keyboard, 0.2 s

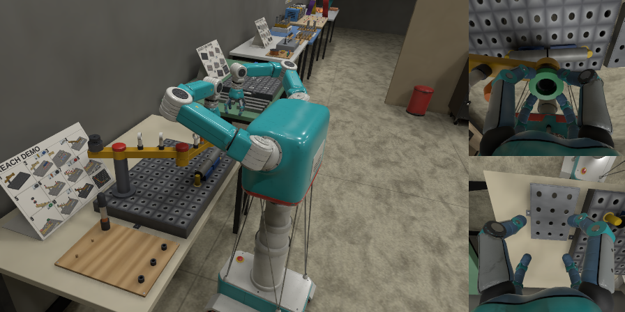R 53 689 1663, -1 100 0, -85 -1 -52, 80, tips 0 -47 123, 47 0 123, 0 47 123, -47 0 123. L -62 668 1341, -1 100 -1, -40 1 92, 45, tips 0 29 123, 30 0 123, 0 -30 123, -29 0 123. Base. Camera 868, 4 50 86, 100 -7 0

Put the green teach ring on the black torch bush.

R> x1 L> f6 x15
